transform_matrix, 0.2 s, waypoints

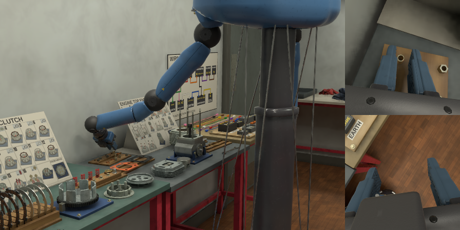R 363 -389 996, 44 -27 -86, -26 -95 17, 70. L 518 499 830, 51 -58 -64, -75 -66 0, 20. Base. Camera -1536 1158 1349, 89 -43 -17, -43 -90 0
right matrix: 0.860 -0.259 0.440 0.363 -0.146 -0.951 -0.273 -0.389 0.489 0.170 -0.856 0.996; gripper: 0.070
left matrix: 0.428 -0.749 0.507 0.518 -0.479 -0.663 -0.575 0.499 0.767 0.003 -0.642 0.830; gripper: 0.020
base: 0.000 0.000 0.000

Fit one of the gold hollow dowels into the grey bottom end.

right matrix: 0.862 -0.256 0.437 0.363 -0.148 -0.953 -0.264 -0.389 0.484 0.163 -0.860 0.996
left matrix: 0.421 -0.753 0.505 0.525 -0.489 -0.658 -0.573 0.493 0.764 -0.006 -0.645 0.818
